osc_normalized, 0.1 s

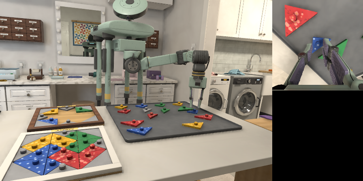R 716 129 53, 0 0 -100, -73 -68 0, 26. Base. Camera 1373 -589 293, -86 47 -19, 47 88 4

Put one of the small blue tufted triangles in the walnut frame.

[0.003, 0.000, -0.016, 0.000, 0.000, 0.000, 0.57, 0.000, 0.000, 0.000]
